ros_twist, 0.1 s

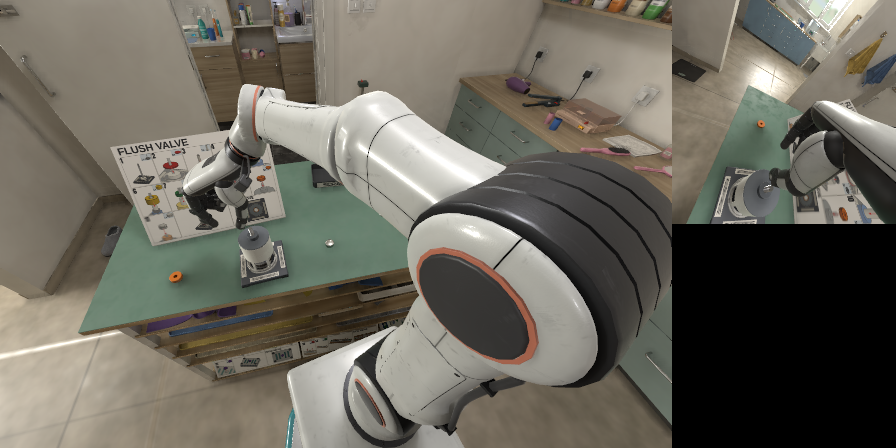R 489 222 196, 2 2 -100, 42 91 3, 24, tips 21 35 177, 21 99 178, 9 62 105, -14 57 94, -30 55 84. Camera 14 128 647, 62 -25 -75, -37 -93 0

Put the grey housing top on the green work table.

twist: {linear: {x: -0.024, y: -0.136, z: 0.012}, angular: {x: 0.00, y: 0.00, z: 0.00}}
gripper: {position: 0.024}
thumb: {thumb_x: 0.000, thumb_y: 0.000, thumb_z: 0.000}
index: {index_x: 0.000, index_y: 0.000, index_z: 0.000}
middle: {middle_x: 0.000, middle_y: 0.000, middle_z: 0.000}
ring: {ring_x: 0.000, ring_y: 0.000, ring_z: 0.000}
little: {little_x: 0.000, little_y: 0.000, little_z: 0.000}
